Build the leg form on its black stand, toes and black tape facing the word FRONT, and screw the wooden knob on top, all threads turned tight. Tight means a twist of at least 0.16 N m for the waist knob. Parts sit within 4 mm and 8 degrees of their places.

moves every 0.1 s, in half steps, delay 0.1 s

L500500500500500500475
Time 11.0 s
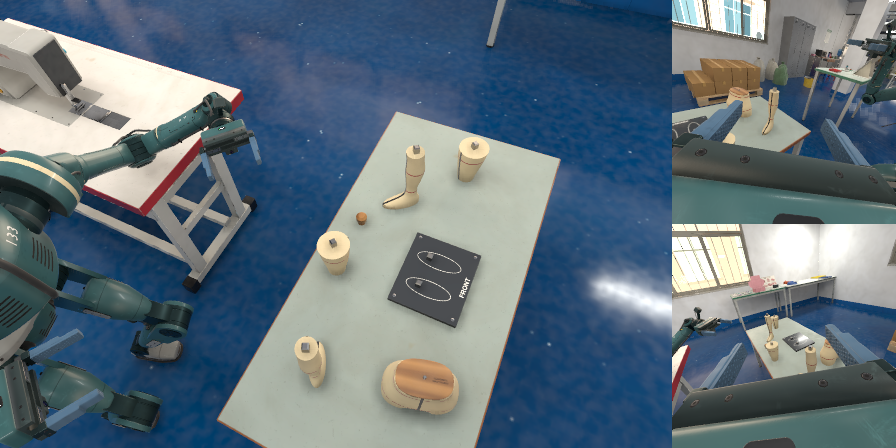C558 R400667293580507560560489421110e339730230 L431701414534507406406506467110e345730459

L506500485503496502500
L514502461509488504500
L521502436512482507500
L528504419516476509500
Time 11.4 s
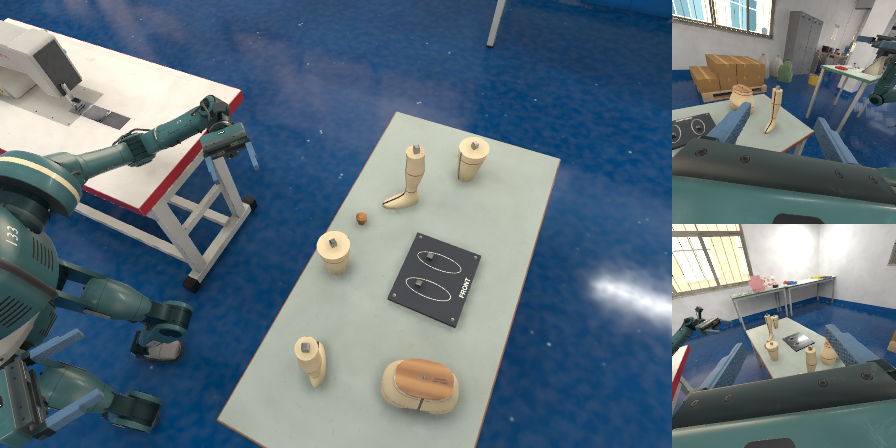C558 R400667293580507560560489421110e339730230 L434702407540513409408505460085e345728460

L533506410518474513500
L532506407518472513500
L530506410516472515500e542450511
L530508410516470515500e563466490
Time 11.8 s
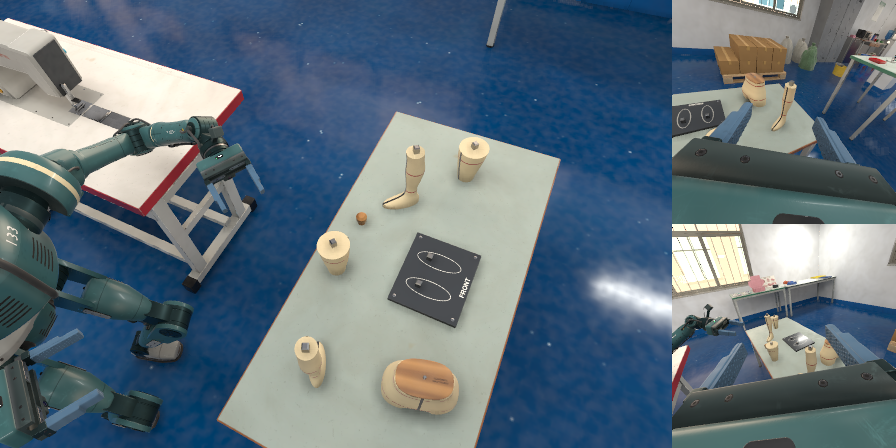C558 R400667293580507560560489421110e339730230 L441703387554529421417503444085e351719464

L530510410515470516500e579490464
L529510412514472518500e590508440
L528510413514472518500
L528512413514470518500
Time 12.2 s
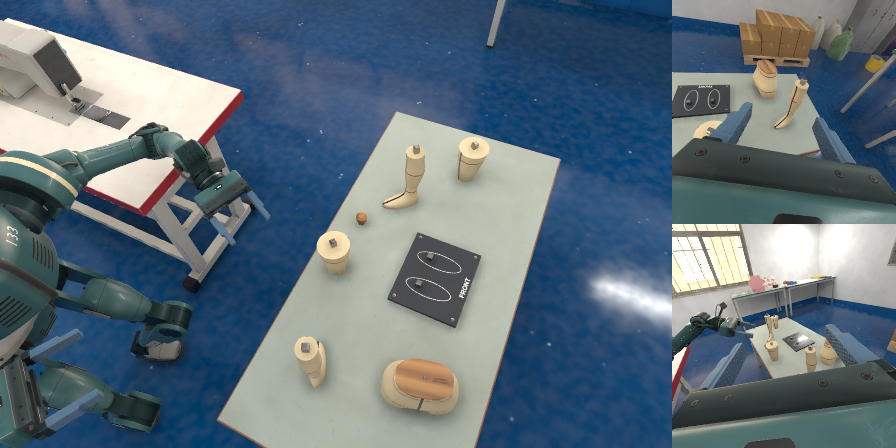C558 R400667293580507560560489421110e339730230 L447706369564545437430500428085e369719452

L526514415511470518500
L524514415510470520500
L521518418510472520500
L520522417510472520500
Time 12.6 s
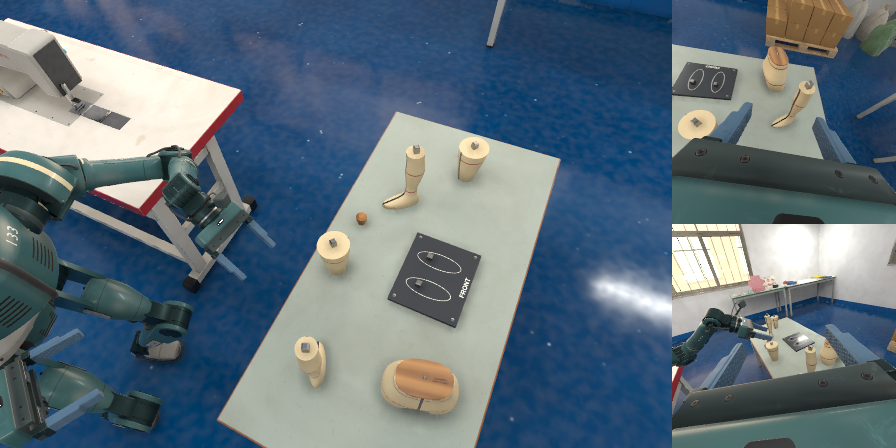C558 R400667293580507560560489421110e339730230 L452709350568559456447498415085e387719430

L520524420507472520500
L518526419506472522500
L520528420506474522500
L521532418504474521500e525464396
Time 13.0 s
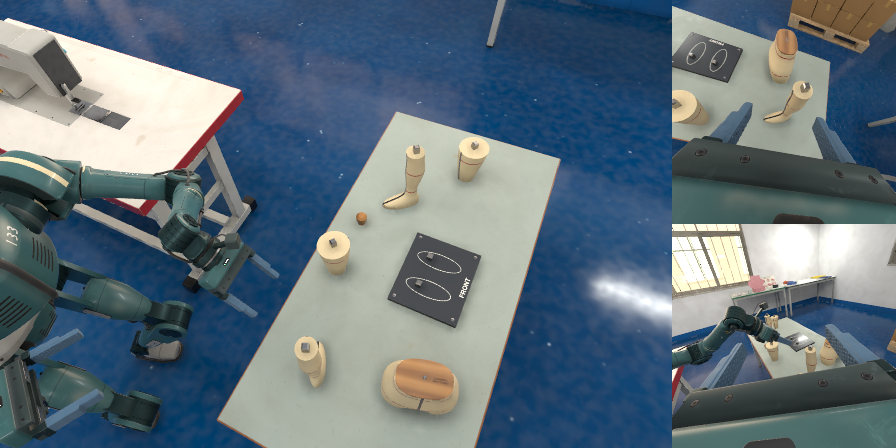C558 R400667293580507560560489421110e339730230 L457714333565571473466495406085e396715407

L522534427503476520500e518458416
L524536441501480516500e512460434
L526534459500486510500e506470455
L524532478
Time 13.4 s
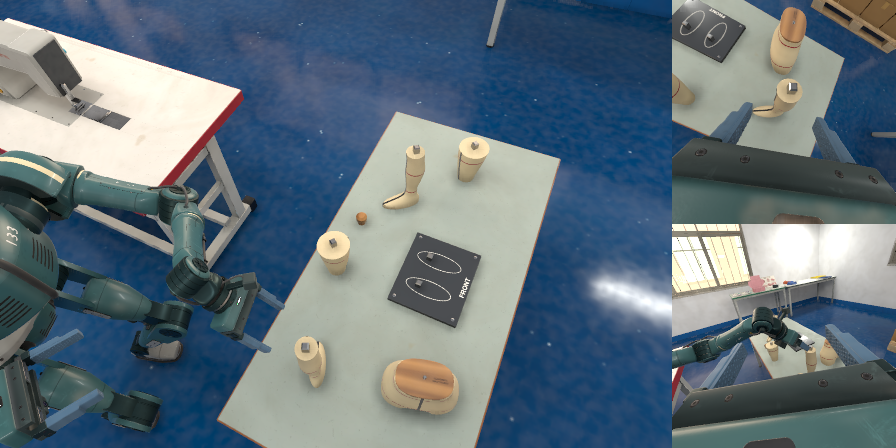C558 R400667293580507560560489421110e339730230 L462722320560579484482495402085e399706392

L517522490499500502500
hold
hold
hold
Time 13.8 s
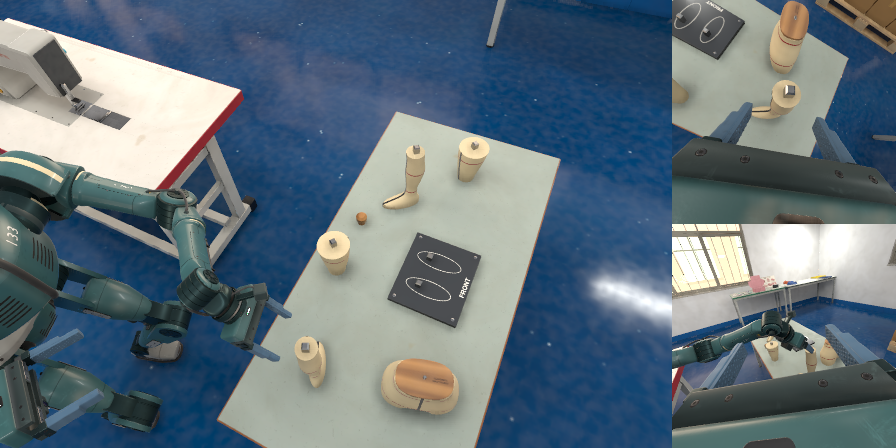C558 R400667293580507560560489421110e339730230 L464724319559579484482494402085e398706391

L503504500
L515522494
L531544488
L544562485499500502500
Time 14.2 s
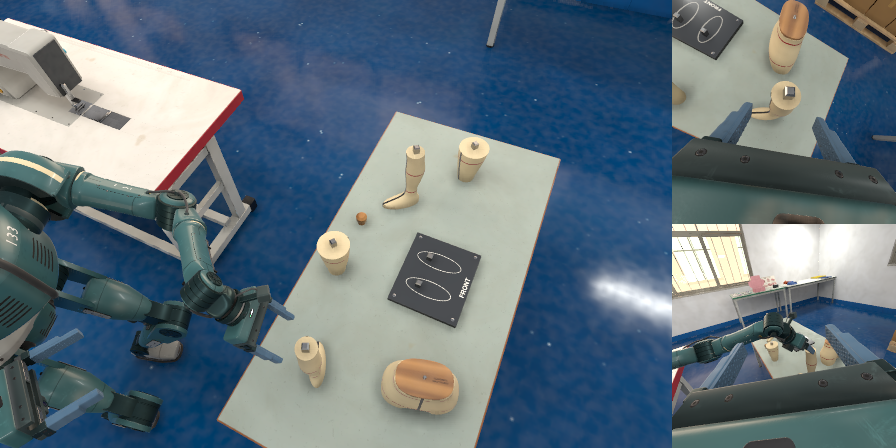C558 R400667293580507560560489421110e339730230 L467729318559579484482494402085e398707389

L549570484e496496472
L546566485e496492469
L540552490
L529538492
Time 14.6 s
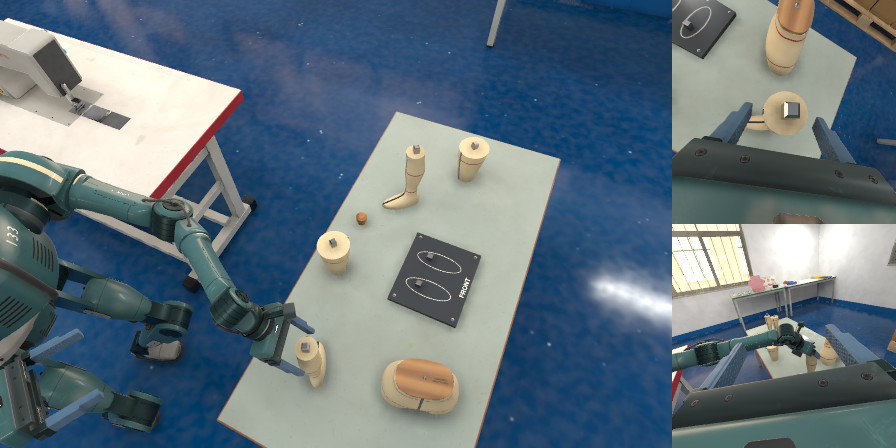C558 R400667293580507560560489421110e339730230 L477742315558580484482493402085e397706382

L522526494
L512512497
L503504500
hold
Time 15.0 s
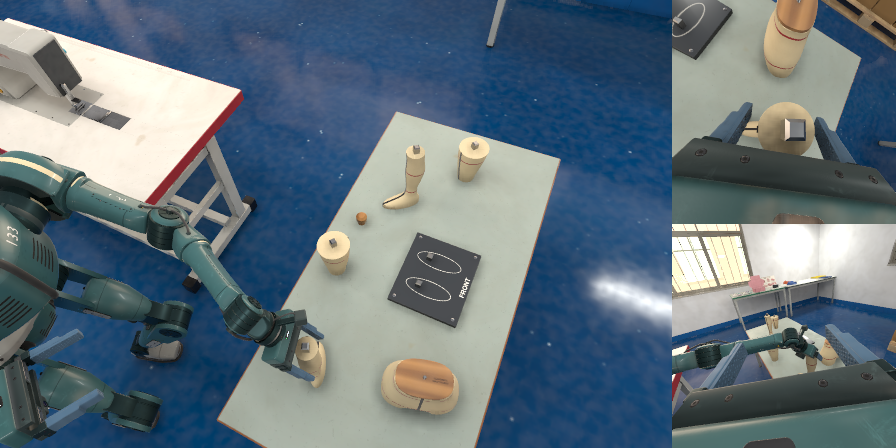C558 R400667293580507560560489421110e339730230 L480746314559579484482493402085e396706378

L500500500500500500460
L502500501500500500460
L500500500500500500460
L500500500500500500460
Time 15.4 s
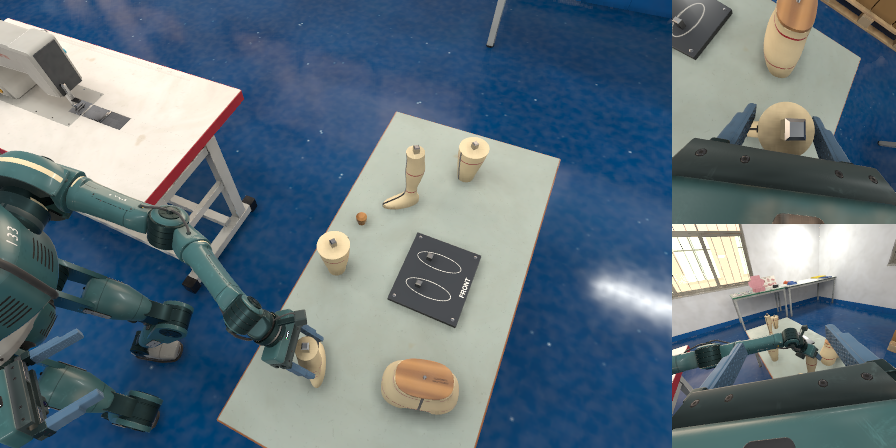C558 R400667293580507560560489421110e339730230 L480746314559579484482493402065e396706378

L500500500500500500460
L500500500500500500460
L500500500500500500490
L500500500500500500490
L500500500500500500490
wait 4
L500474500
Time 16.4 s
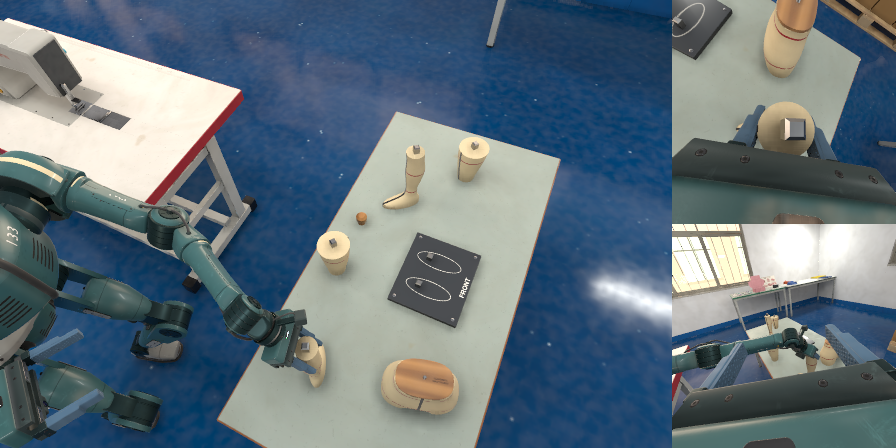C558 R400667293580507560560489421110e339730230 L480746314559579484482493402052e396706378

L496446502500504500500
L486418509500512500500
L474410518500520500500
L464408525498528499500
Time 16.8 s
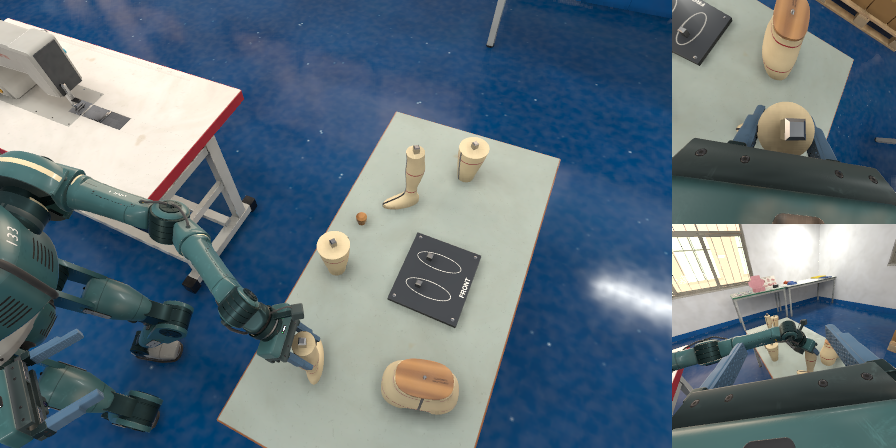C558 R400667292580507560560489421110e339730230 L478734316557579480476493403052e399702385

L457412530498534499500
L452414534500538500500
L452414534500538500500
L450412533500538500500
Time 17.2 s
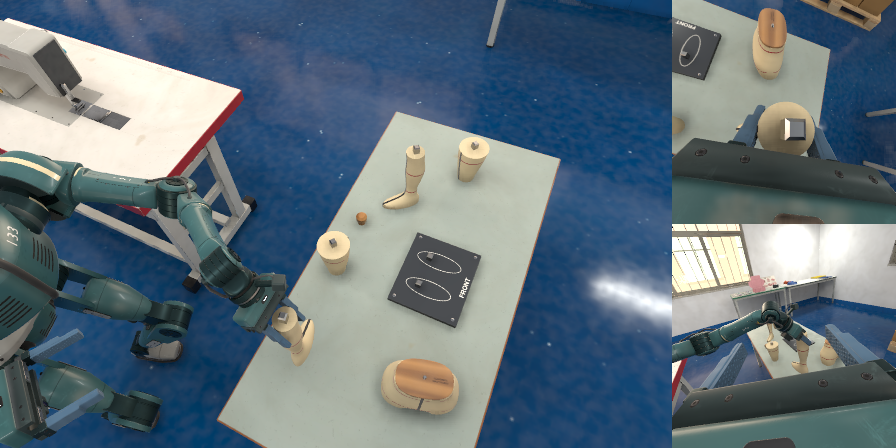C558 R400667293580507560560489421110e339730230 L468716322551579467453493412052e400699400

L450414533500536500500
L454424531500532500500
L460434527500528500500
L470448520500522500500
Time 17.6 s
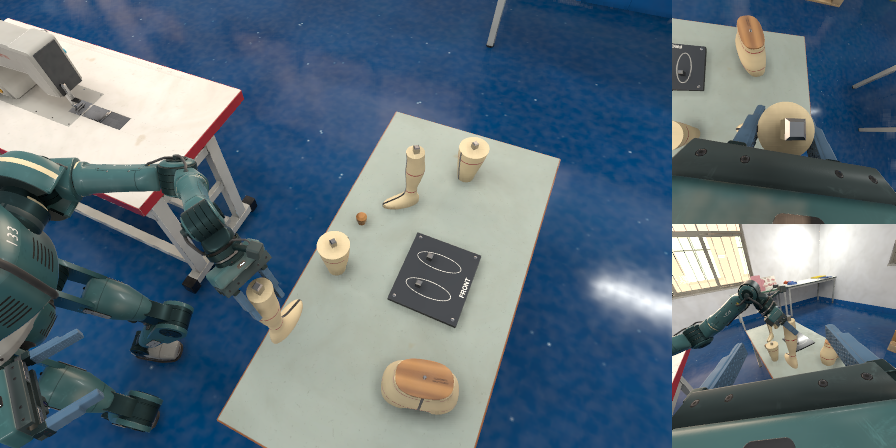C558 R400667293580507560560489421110e339730230 L459699329542579455433493426052e401693409

L479460514500516500500
L488480509500510500500
hold
hold
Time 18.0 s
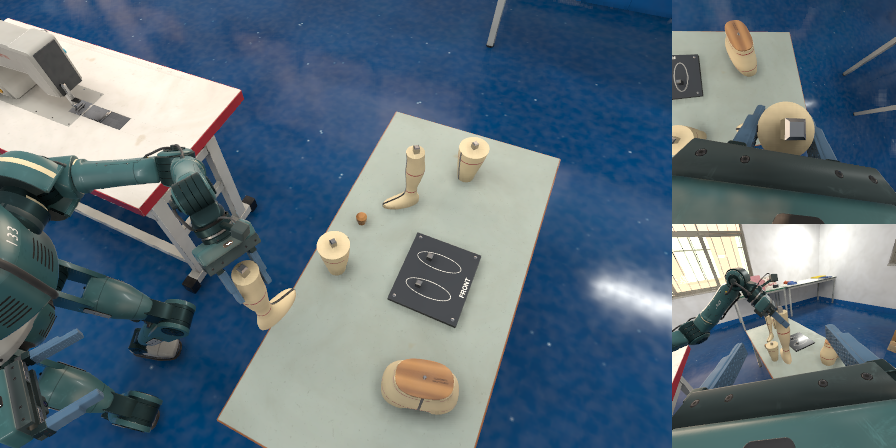C558 R400667293580507560560489421110e339730230 L455692331537579451426493433052e400691410

L500498500
hold
B504503497
B511508493
B519514487
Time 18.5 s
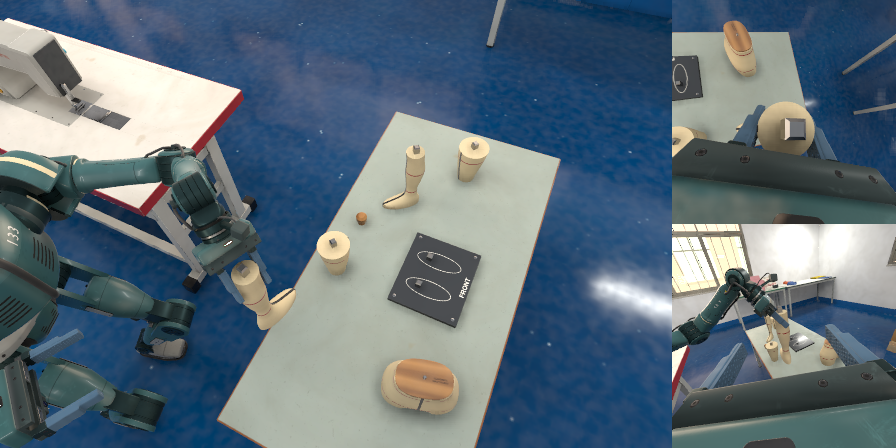C558 R401667293580507559559489420110e340730231 L456692331536579451425493434052e403691411

B526520482
B533524478
B538528475
B543531471
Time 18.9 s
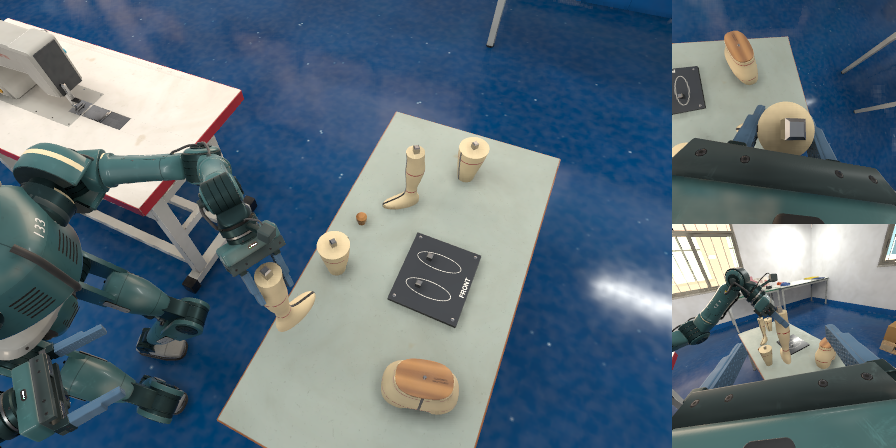C558 R413667294584507554554489417110e347730236 L470692329533579449421493439052e422691412

B546533468
B548534468
B548535468
B548535468
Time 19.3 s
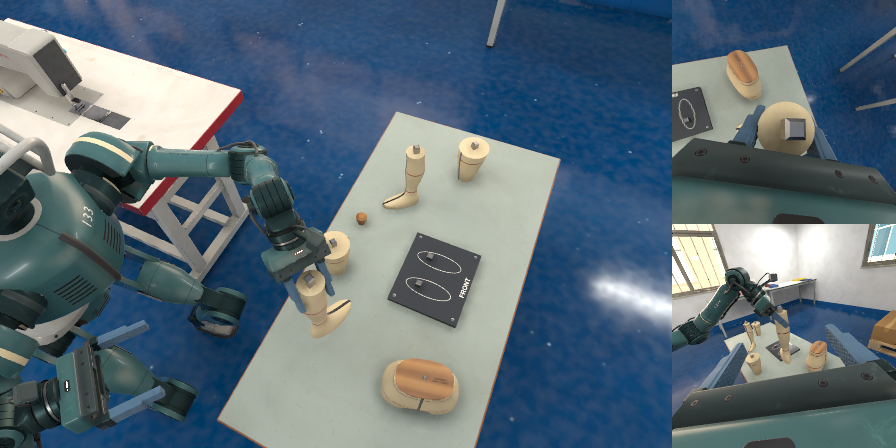C558 R430667295589507546546489412110e359730243 L490692324528579446416493446052e450691411

B546533468
B543530471
B538528474
B533524478
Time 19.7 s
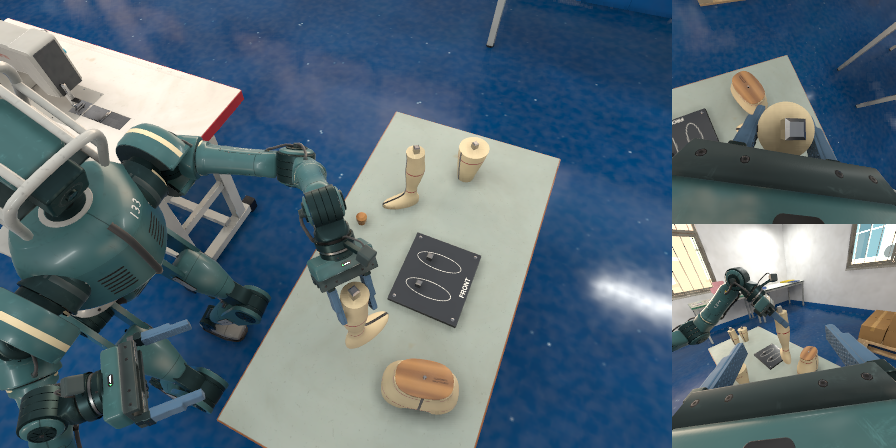C558 R446668294592507538538489408110e371730249 L508693318523579444412493454052e476691408

B526519482
B519514487
B511509492
hold
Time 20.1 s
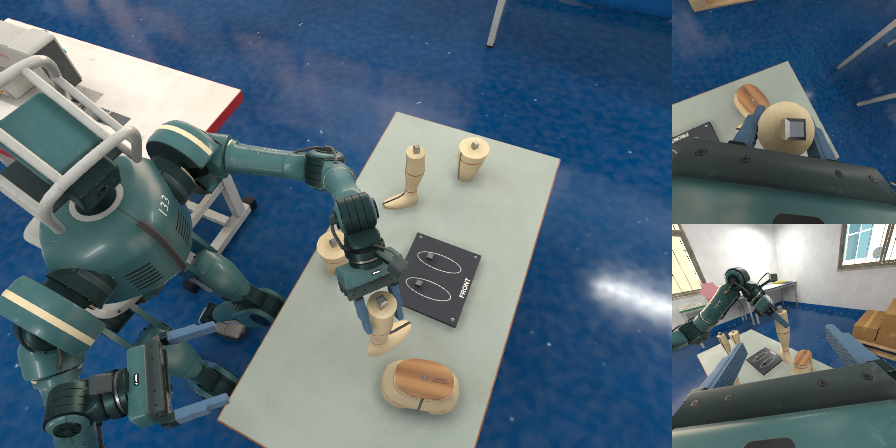C558 R454668293594507534535489407110e377730251 L517693315521579443410493458052e488691406

B500503500
B500506500
B501511500
B502515500
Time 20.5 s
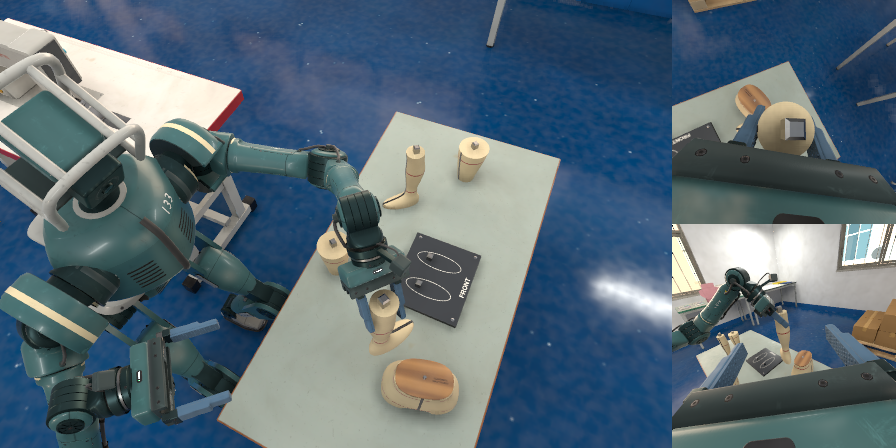C558 R454667295594507534535489407110e378730253 L518692316521579443410493458052e489691408

B503519500
B503522500
B503526500
B503529500
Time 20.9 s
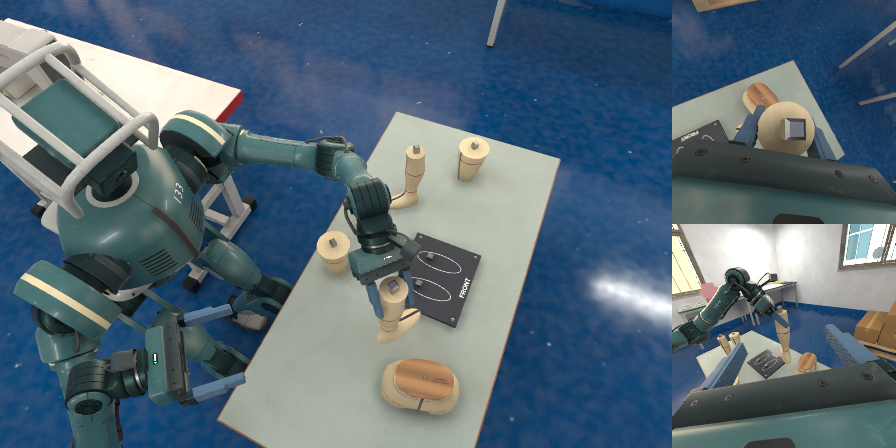C558 R459668303594507534535489407110e383730261 L523692324521579443410493458052e494691416

B503532499
B503534499
B504536500
B504537500
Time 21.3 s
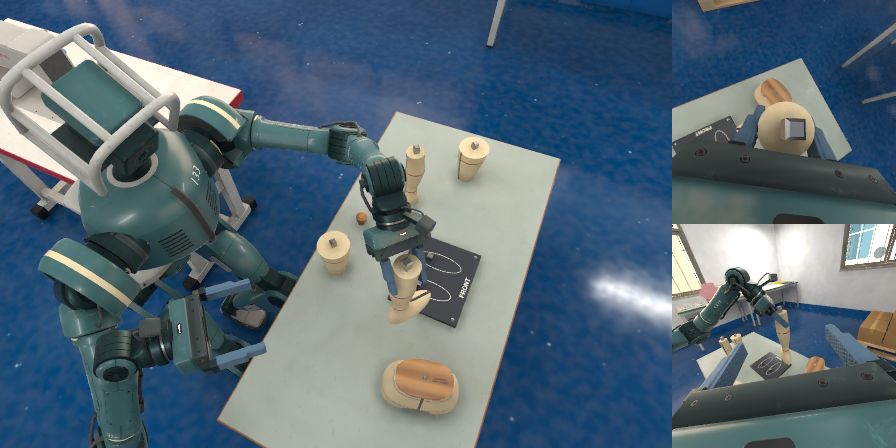C558 R467667315594507534534489407110e390730273 L530692336521579443410493458052e501691428

B504538500
B504539499
B504539500
B504538500
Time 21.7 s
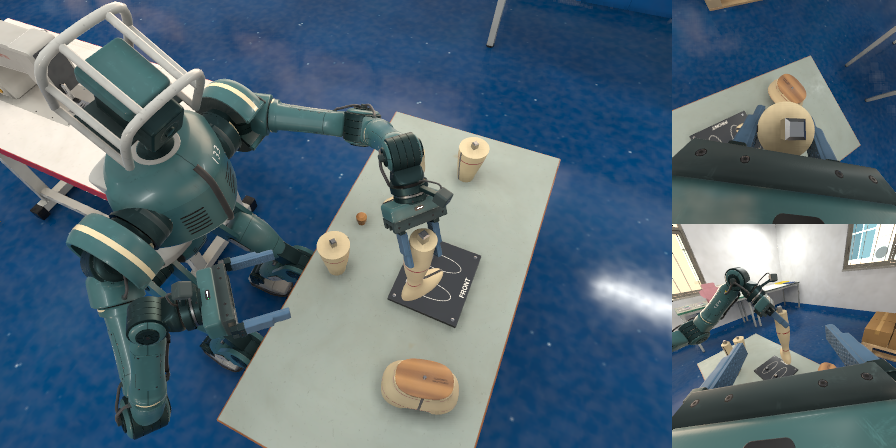C558 R475667329594507534534489407110e398730287 L539692350521579443410493458052e510691442

B504538500
B504537499
B504536500
B503534500
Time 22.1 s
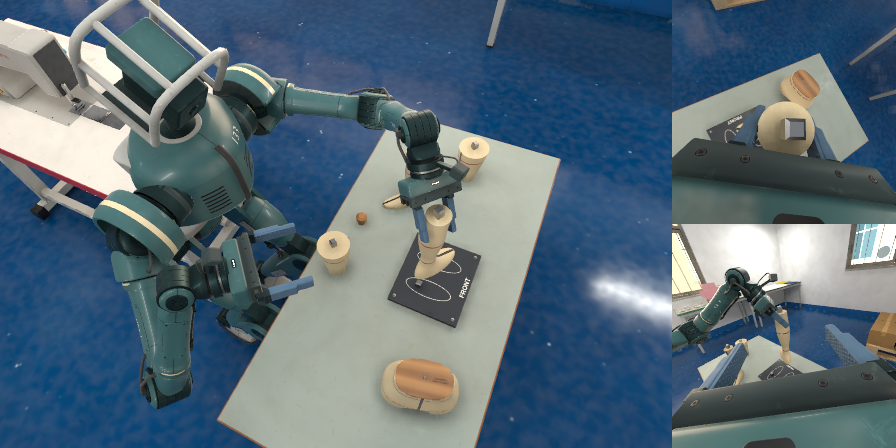C558 R484667343594507534534489407110e407730301 L547692364521579443410493458052e519691455

B503531500
B503528499
B503525500
B502522500
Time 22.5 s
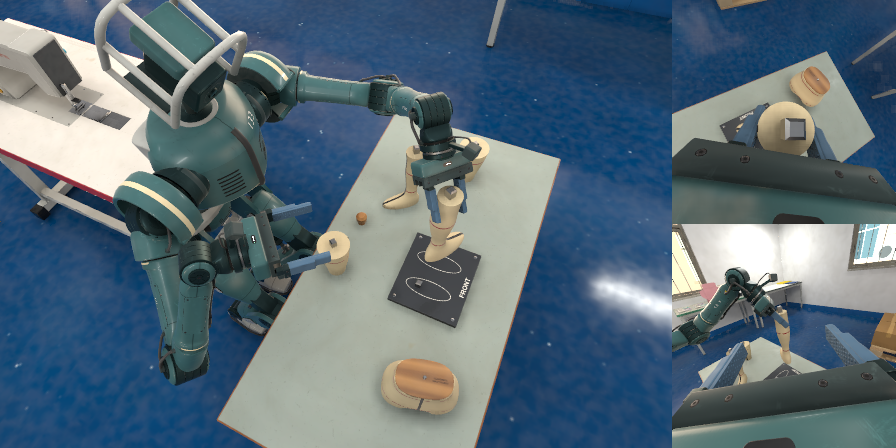C558 R490668353594507534534489407110e413730312 L554692374520579443409493458052e525691466

B502518500
B501514500
B501510500
B501506500
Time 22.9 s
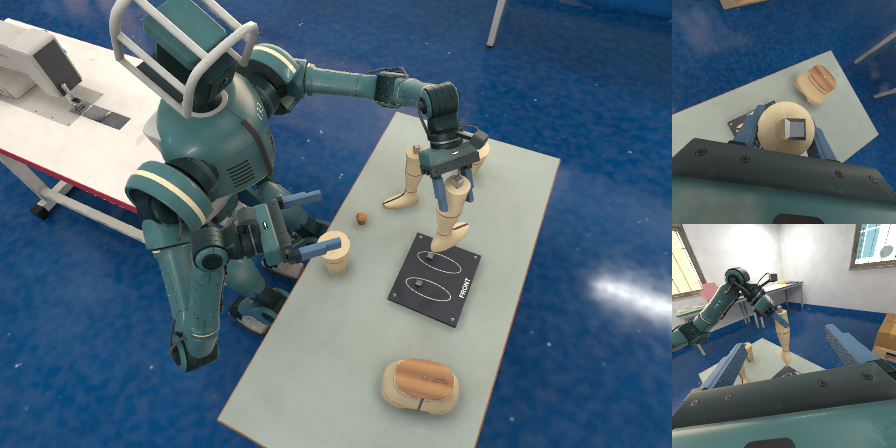C558 R493667359594507534534489407110e416730317 L557692380520579443410493458052e528691471

hold
hold
hold
hold
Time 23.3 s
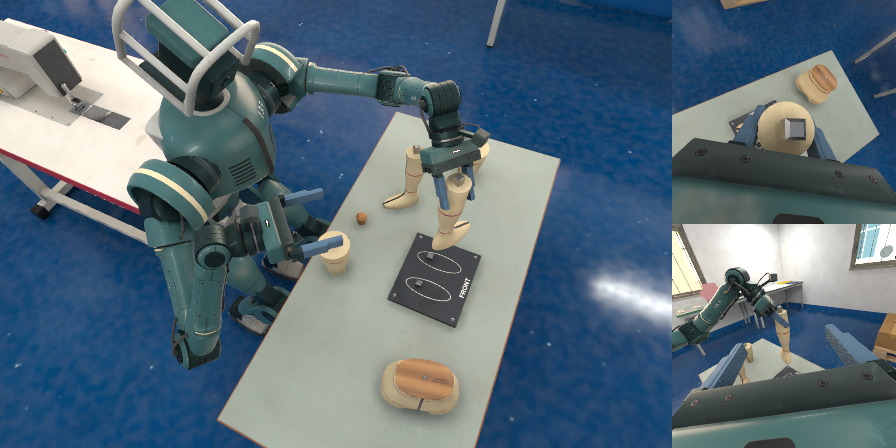C558 R494667359594507534534489407110e417730317 L557692380521579443410493458052e529691472

hold
L498510506500510500500
L497522510500520500500
L496534515500530500500
L495538516500536500500
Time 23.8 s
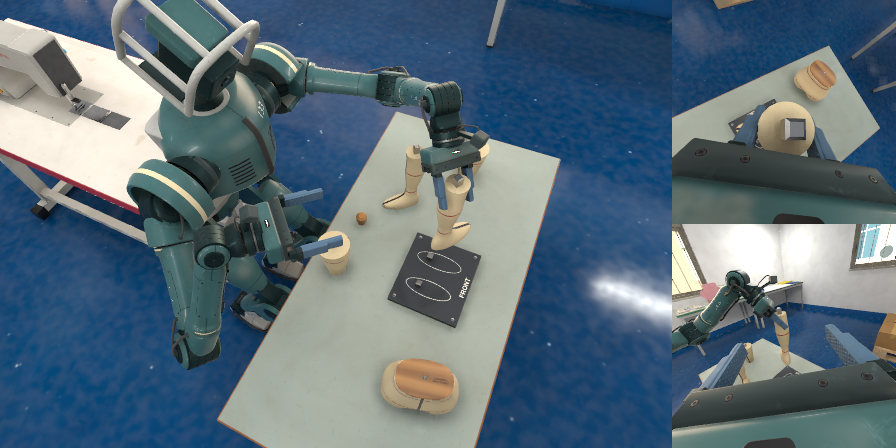C558 R494667359594507534534489407110e417730317 L557696382515579441406493467052e529694474

L493542520500538500500
L494542521500538500500
L494542521502538501500
L494542521502538501500
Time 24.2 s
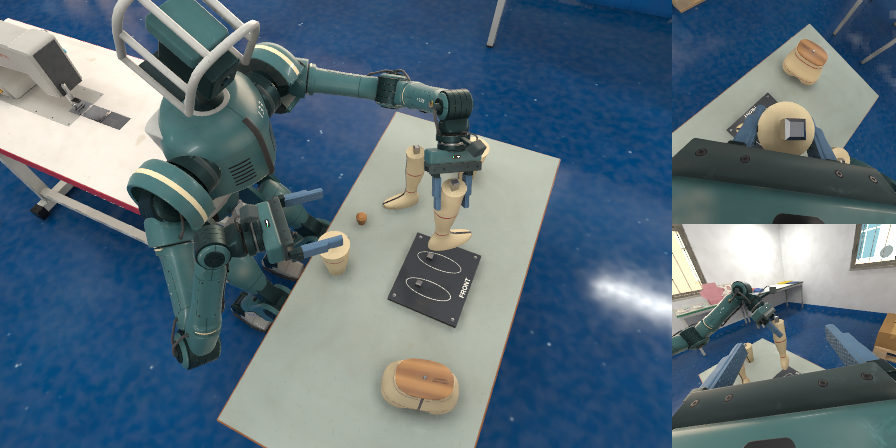C558 R494667359594507534534489407110e417730317 L556705386498579439400493495052e528700478

L494542521500538500500
L493544522500538500500
L493544522500538500500
L495546524500538500500
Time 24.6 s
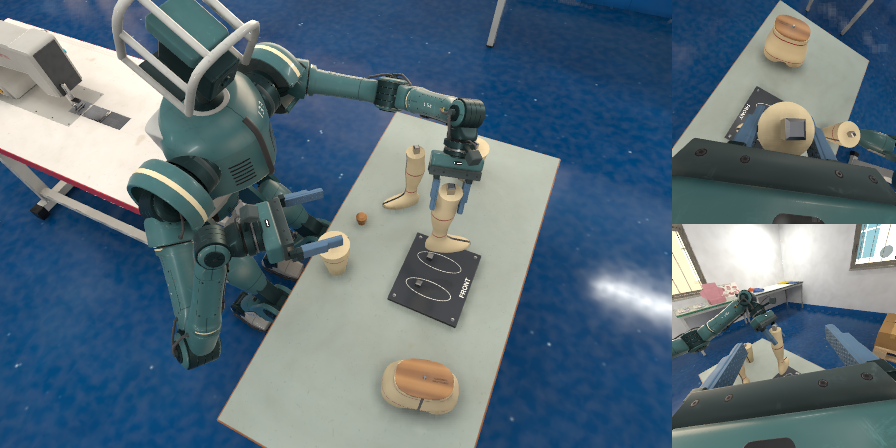C558 R494667359594507534534489407110e417730317 L554714390480579442403493523052e528704479

L496548522500538500500
L496552522500538500500
L494554521502534501500
L495554516501528498500
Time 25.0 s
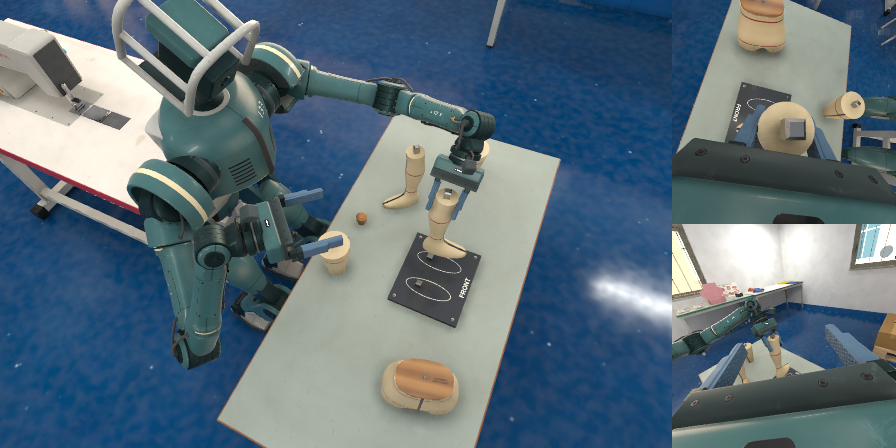C558 R494667359594507534534489407110e417730317 L553725395465579450413492549052e527706477

L497548510501518498500
L499542504
L500524503500502500500
hold
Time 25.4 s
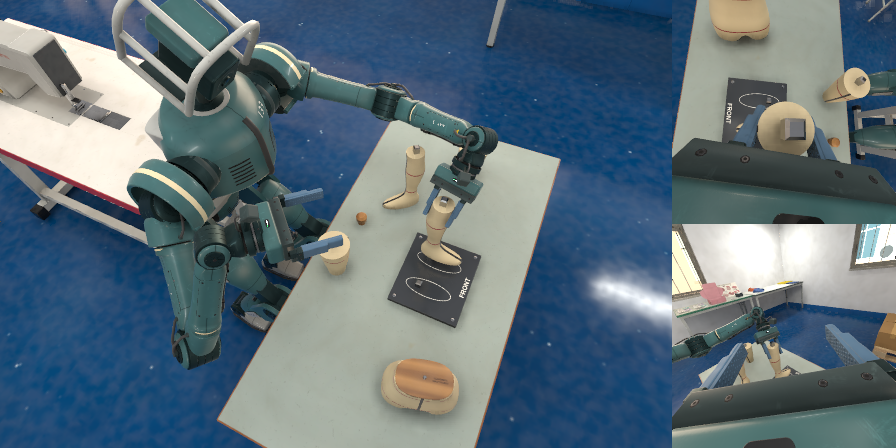C558 R494667359594507534534489407110e417730317 L553735397460579454419492558052e526709477

hold
L500498500
hold
L501504498
L500508497
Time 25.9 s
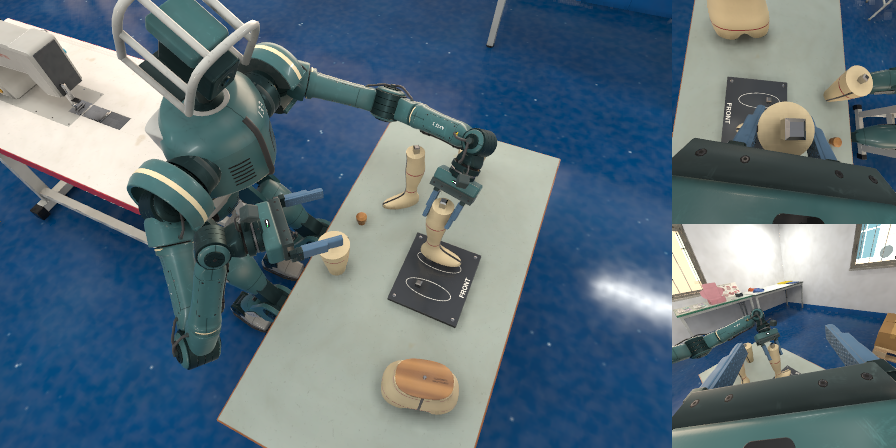C558 R494667359594507534534489407110e417730317 L553735397460579454419492558052e526709477

L500510497
L500510500
L500510500
L500512500
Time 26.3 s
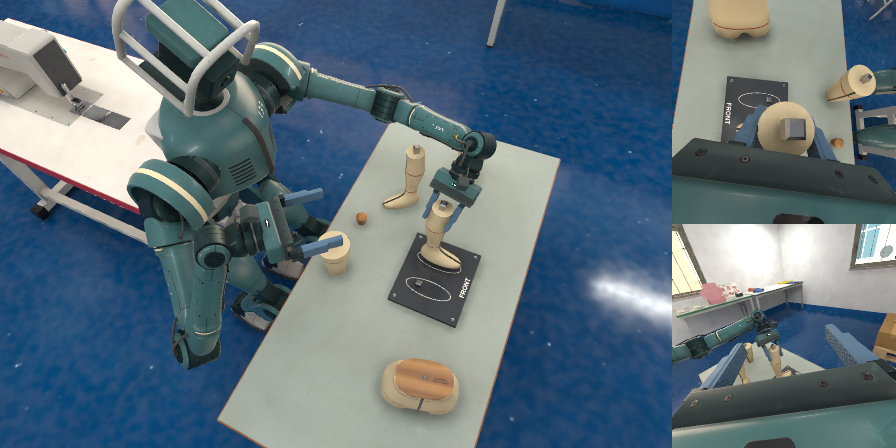C558 R494667359594507534534489407110e417730317 L553737396460579454419492558052e526710476

L500510500
L500514500
L502510501
L502510501
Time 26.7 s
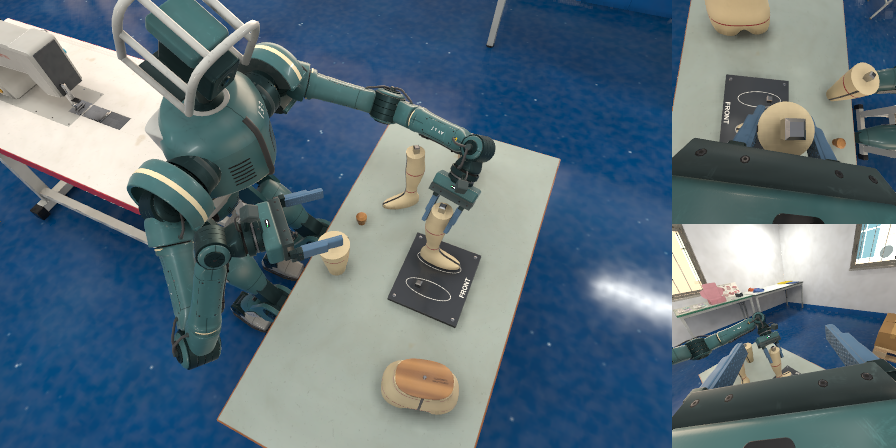C558 R494668359594507534534489407110e417730317 L553740396460579454419492558052e525711477

L500510500
L500510500
L500510500
L500510500
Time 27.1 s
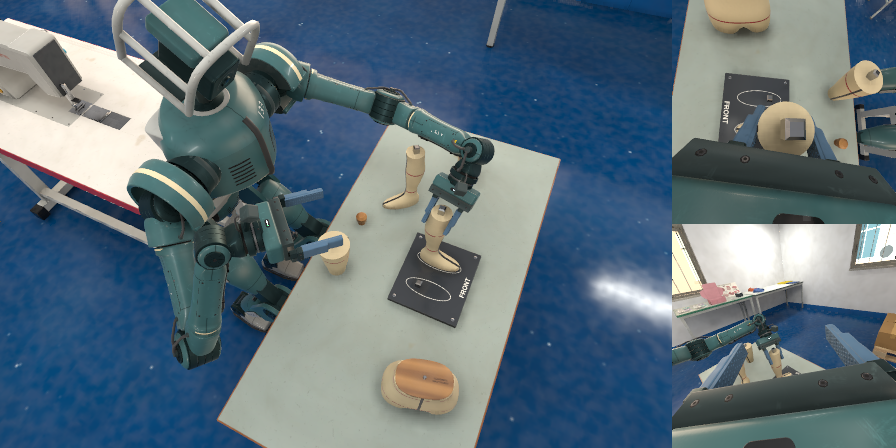C558 R494667359594507534534489407110e417730317 L553742397460579454419492558052e525712477

hold
hold
hold
L500500500
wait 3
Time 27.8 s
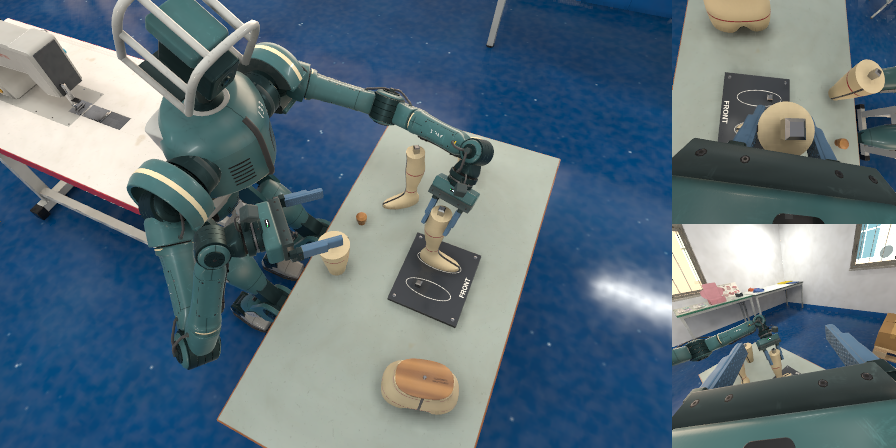C558 R494667359594507534534489407110e417730317 L553743396460579454419492558052e525712477

L500500500500500500520
hold
hold
hold
hold
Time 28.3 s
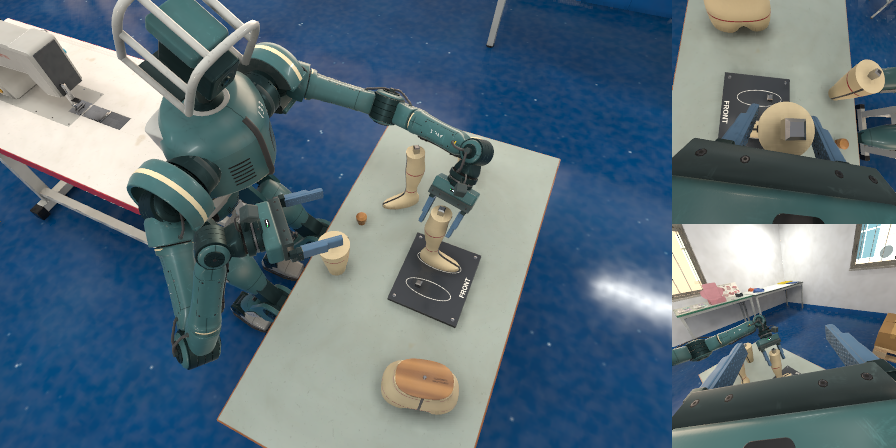C558 R494667359594507534534489407110e417730317 L553743396460579454419492558072e525712477

hold
L505494504
L514476515
L524460525
L527450530
